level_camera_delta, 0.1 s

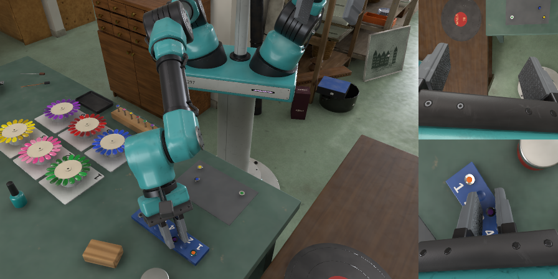R -72 612 408, 27 81 -51, -88 0 -47, 20. L 223 242 657, -27 80 -54, -66 26 71, 94. Camera 644, 0 65 76, 100 0 0

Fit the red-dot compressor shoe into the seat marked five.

R500496500
